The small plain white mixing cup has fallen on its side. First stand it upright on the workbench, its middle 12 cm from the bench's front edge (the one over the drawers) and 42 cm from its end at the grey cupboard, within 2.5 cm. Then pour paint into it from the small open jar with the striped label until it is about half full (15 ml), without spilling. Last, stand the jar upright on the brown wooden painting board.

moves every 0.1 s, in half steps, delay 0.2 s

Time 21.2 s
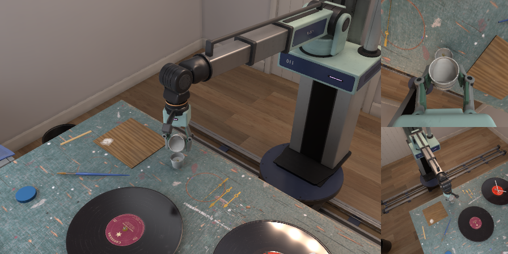C538 R490703483498600491403500523052e508649506

R492490501458500510500
R485492506454500511500
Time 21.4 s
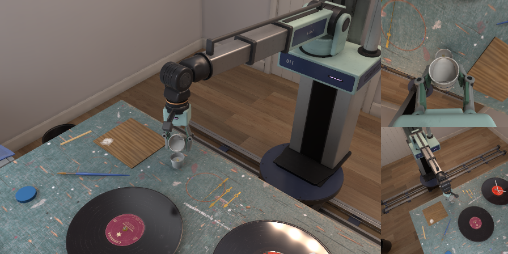C538 R490702483497599486403501522052e509649508

R476496515452500511500
R462498525450502511500
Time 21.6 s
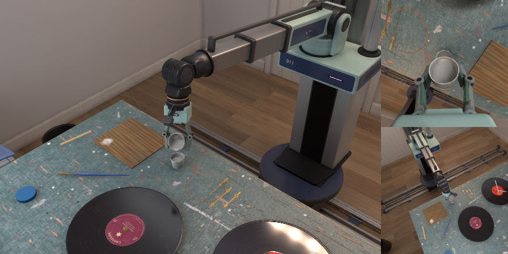C538 R489701483495597475403501522052e510649514

R438500537450502511500
R416502550452502511500
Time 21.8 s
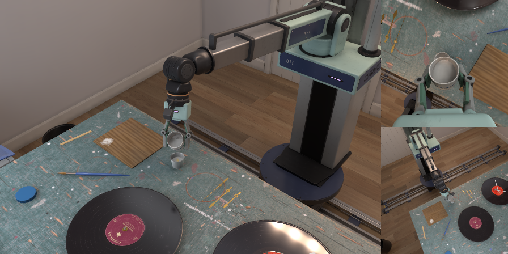C538 R488701483493594466402501522052e511651521

R396504562452500513500
R387504568452500513500
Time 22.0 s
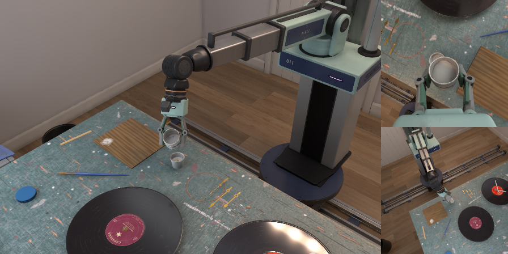C538 R484701486489586450403501522052e509654530

R380504573452500513500
R382508572452502511500
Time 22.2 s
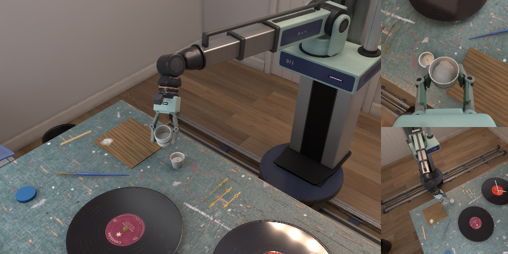C538 R476701490487578439403501522052e504658539

R396526564458502510500
R416544552464502509500
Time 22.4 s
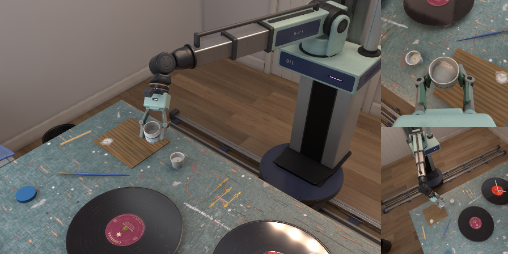C538 R467702496484569429402500522052e497663549

R444556534
R471554518487500504500
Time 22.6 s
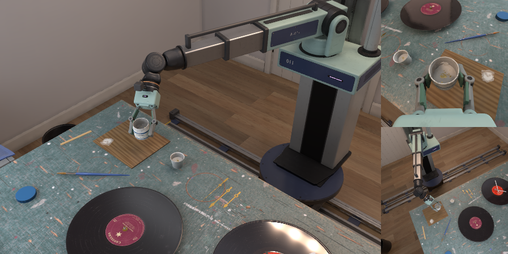C538 R460702500483561423402501522052e490669558

R489540506
R498526502
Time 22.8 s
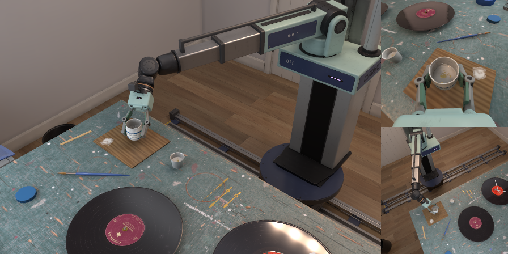C538 R452707505481552417403500522052e486677563

hold
hold
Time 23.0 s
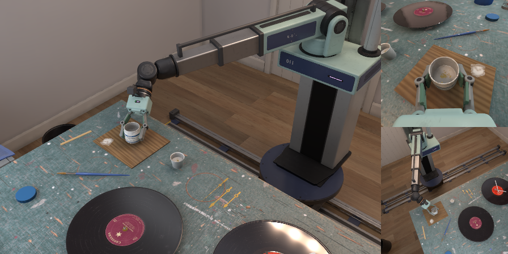C538 R451711506481550415403500522052e484681564

hold
hold
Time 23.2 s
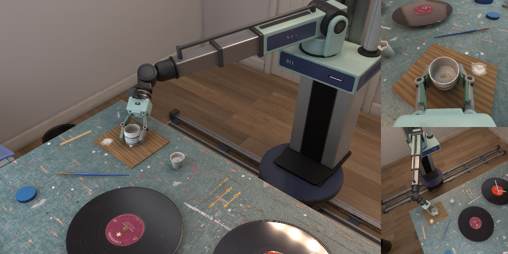C538 R450713506480550415403500522052e484682564

hold
R500502500500500500530
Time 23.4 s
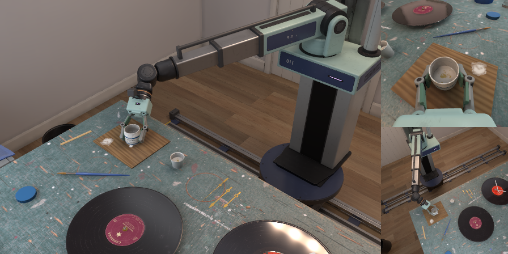C538 R450713506480550415403500522052e484682564

hold
hold
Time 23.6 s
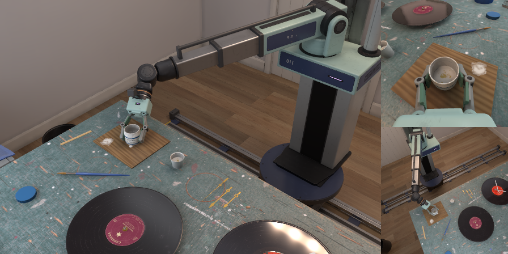C538 R450713506481550415403500522052e484682564

hold
hold
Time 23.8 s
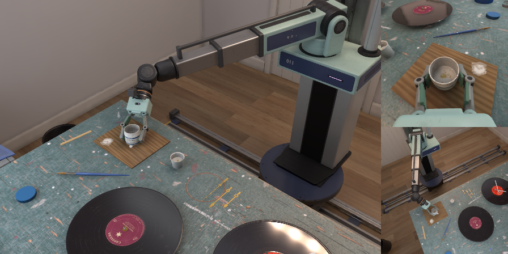C538 R450713506481550415403500522058e484682564

hold
hold
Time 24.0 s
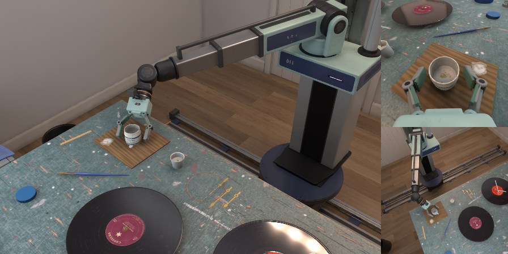C538 R450713506481550415403500522082e484682564

R503492507
R504482517
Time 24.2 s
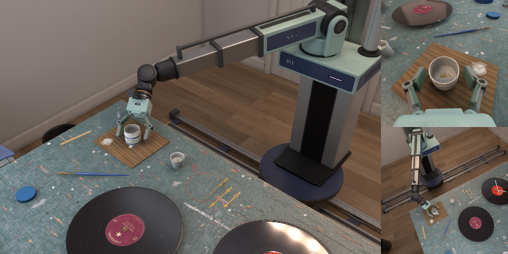C538 R450713506481550415403500522082e484682564

R509462536
R513440552
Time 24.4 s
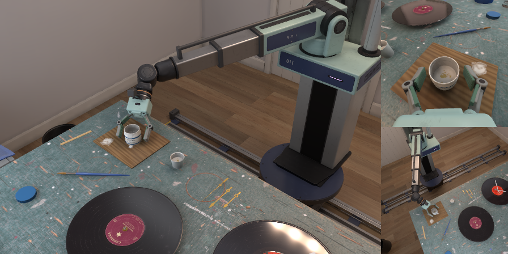C538 R450713506481550415403500522082e484682564

R514414559
R514394559
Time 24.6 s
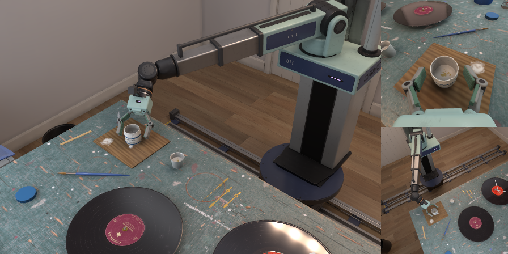C538 R451711508480550415403500522082e485680566

R511382546
R509382534
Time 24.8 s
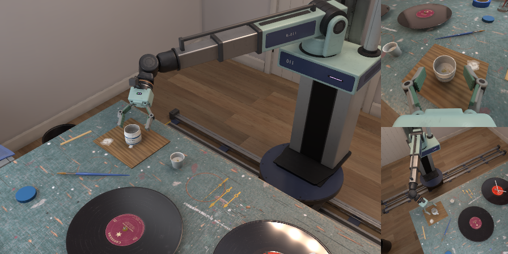C538 R452705513480550415403500523082e486675570

R505398523
R504422515
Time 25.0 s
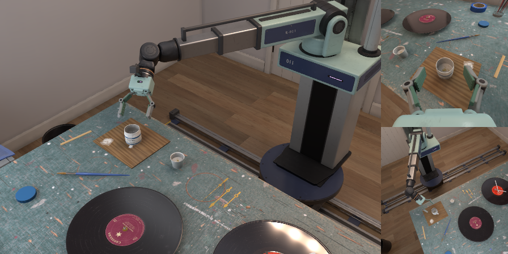C538 R453695517480550416403500522082e488667574

R503448510
R501470506500500500500
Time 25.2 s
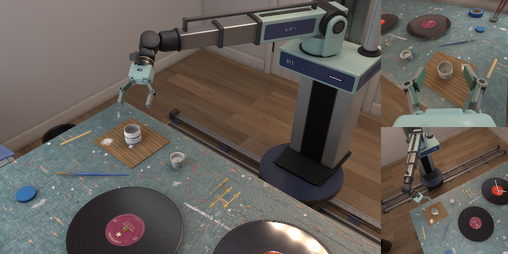C538 R454686520480550416403500523082e488659576

hold
hold
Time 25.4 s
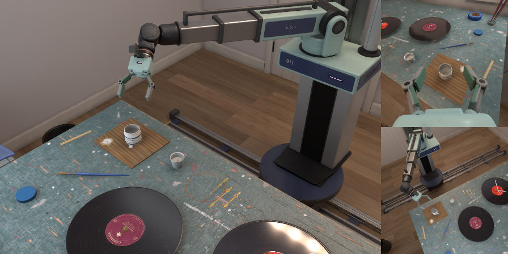C538 R454681520481550416403500522082e489655577

hold
hold
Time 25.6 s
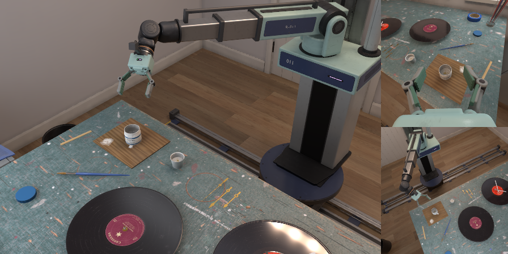C538 R454679521480550416403500523082e489653577

hold
hold
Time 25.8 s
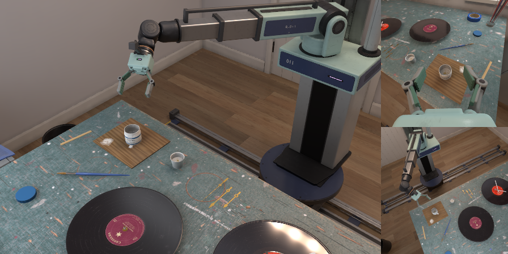C538 R454679521480550416403500523082e489653577

hold
hold
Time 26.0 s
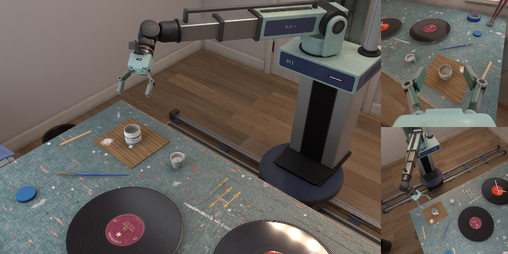C538 R454679521480550416403500523082e489653577

hold
hold
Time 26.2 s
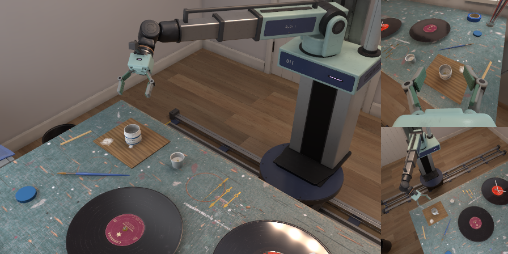C538 R454679521480550416403500523082e489653577

hold
hold
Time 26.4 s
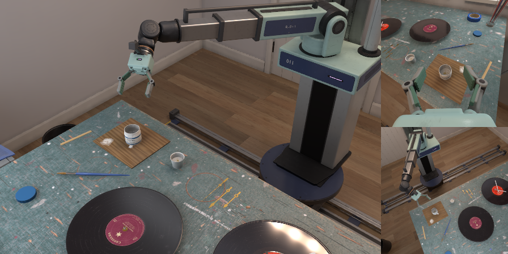C538 R454679521480550416403500523082e489653577

hold
hold
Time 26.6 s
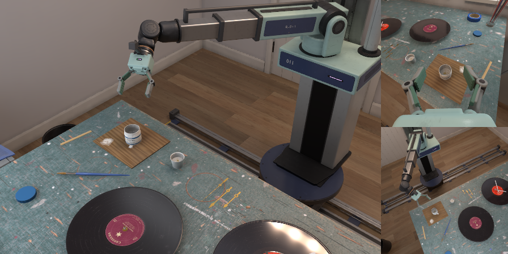C538 R454679521480550416403500523082e489653577

hold
hold
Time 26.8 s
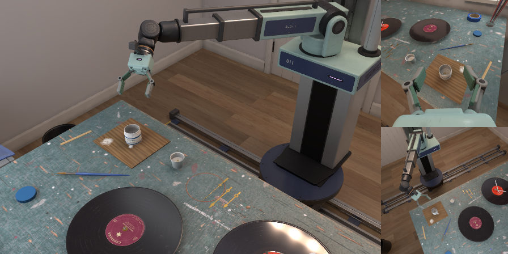C538 R454679521480550416403500523082e489653577

hold
hold
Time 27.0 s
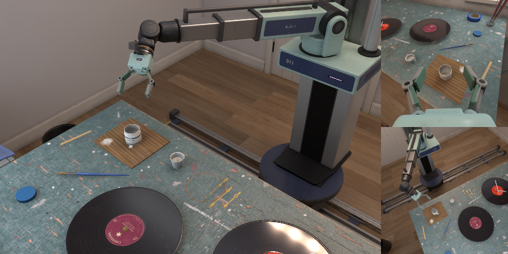C538 R454679521480550416403500523082e489653577

done
